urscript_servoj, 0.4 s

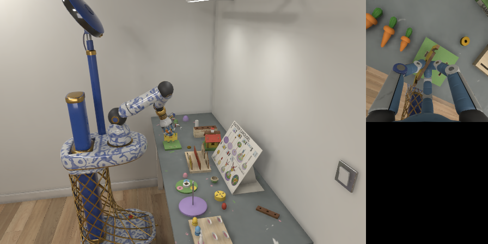R joints 14 58 64 128 -101 54 -154, 419 244 86, 33 7 -94, 2 -100 -7, 2, tips 0 -11 147, 6 6 145, -6 6 145. Torso joints 591. Base. Camera 147 -1571 953, 18 90 -39, 98 -20 -1
servoj([0.2375, 1.0172, 1.1199, 2.2272, -1.7585, 0.9495, -2.6891])
rq_move(251)
set_thumb([0.000, -0.011, 0.147])
set_index([0.006, 0.006, 0.145])
set_middle([-0.006, 0.006, 0.145])
set_torso([0.591])
set_base([0.000, 0.000, 0.0000])

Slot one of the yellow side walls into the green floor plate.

servoj([0.2518, 1.0227, 1.1179, 2.2348, -1.7818, 0.9313, -2.6808])
rq_move(255)
set_thumb([0.000, 0.000, 0.141])
set_index([-0.004, -0.002, 0.139])
set_middle([0.004, -0.002, 0.138])
